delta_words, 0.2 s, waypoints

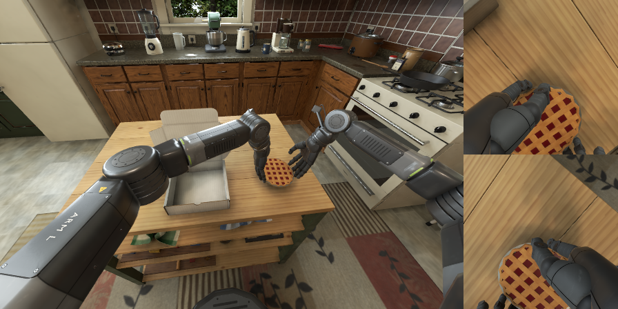R 200 438 443, -88 48 -4, 46 87 18, 33, tips 60 94 84, 33 136 105, 5 148 109, -22 141 102, -46 113 94. L 178 439 440, 86 48 18, 49 -87 -6, 36, tips 60 -94 84, 33 -139 101, 6 -149 106, -22 -140 103, -47 -117 91. Base. Camera 554, 0 69 73, 100 -1 0

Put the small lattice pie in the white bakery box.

R left 19 up 22 near 4 tipleft 1 close 3t500500500i500501499m500496504r500503496 L left 13 up 22 near 3 tipright 1 close 3t500501500i500504504m500504503r501501501l499498497 B500500500
